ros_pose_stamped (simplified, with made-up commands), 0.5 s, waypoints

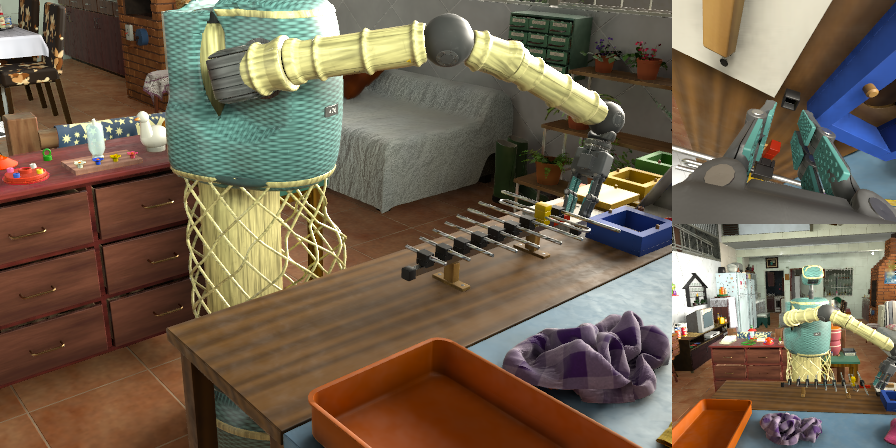R 826 170 68, -7 -43 -90, 99 -16 0, 32. Base. Camera 1285 -1587 706, -52 77 -37, 83 56 0
pose: {position: {x: 0.8260, y: 0.1698, z: 0.0683}, orientation: {x: 0.741, y: 0.633, z: -0.170, w: 0.145}}
gripper: {position: 0.0315}
base: {forward: 0.0000, left: 0.0000, turn_left: 0.000}

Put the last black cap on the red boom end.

pose: {position: {x: 0.8263, y: 0.1712, z: 0.0673}, orientation: {x: 0.742, y: 0.632, z: -0.167, w: 0.148}}
gripper: {position: 0.0076}
